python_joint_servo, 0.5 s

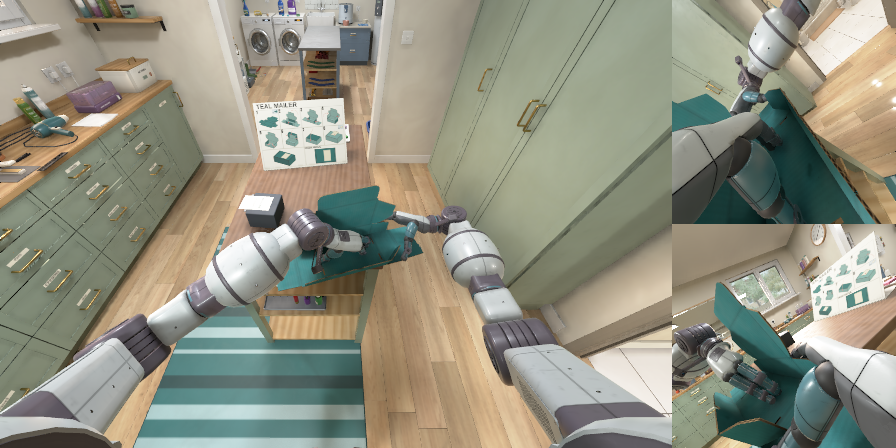R joints 37 21 -12 57 103 -92 -28, 641 -167 889, -58 72 -39, 72 67 18, 119, tips 21 -29 143, 30 144 145, 6 145 145. L joints 39 29 -52 106 41 -61 -24, 596 -27 869, 29 7 -96, -28 96 -1, 119, tips 21 13 152, 27 -128 154, 6 -129 155. Torso joints 566. Base. Head 0 47. Camera 108 1 1546, 68 0 -73, 0 -100 0
right.servo_j([0.645, 0.372, -0.211, 0.998, 1.789, -1.613, -0.488])
right.gripper.move(0.119)
right.move_thumb(0.021, -0.029, 0.143)
right.move_index(0.030, 0.144, 0.145)
right.move_middle(0.006, 0.145, 0.145)
left.servo_j([0.673, 0.500, -0.908, 1.858, 0.715, -1.070, -0.427])
left.gripper.move(0.119)
left.move_thumb(0.021, 0.013, 0.152)
left.move_index(0.027, -0.128, 0.154)
left.move_middle(0.006, -0.129, 0.155)
torso.move(0.566)
base.move(0.000, 0.000, 0.000)
head.move(0.001, 0.821)

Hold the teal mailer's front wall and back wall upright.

right.servo_j([0.401, 0.384, -0.116, 1.337, 1.761, -1.288, -0.324])
right.move_thumb(0.021, -0.028, 0.143)
right.move_index(0.029, 0.140, 0.146)
right.move_middle(0.006, 0.145, 0.146)
left.servo_j([0.681, 0.493, -0.920, 1.838, 0.707, -1.088, -0.432])
left.move_thumb(0.021, 0.012, 0.152)
left.move_index(0.030, -0.129, 0.154)
left.move_middle(0.006, -0.130, 0.155)
